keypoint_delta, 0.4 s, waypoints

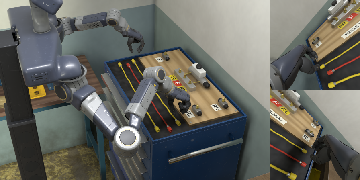R 174 1038 1296, 3 100 -8, 93 0 36, 21, tips 15 29 125, 24 65 125, 6 65 126, -10 40 66, -21 39 59. L -7 1033 1807, -3 100 8, -94 0 -33, 21, tips 15 -29 125, 24 -65 125, 6 -64 125, -10 -40 66, -22 -39 59. Base. Camera 1124, -1 58 81, 100 1 0

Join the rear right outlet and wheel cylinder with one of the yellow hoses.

R500547520499499495507499499t500500500i500500501m500500500r500500500l501500501 L490553514496499504504499507t500500500i500500501m500500500r500500500l500500501
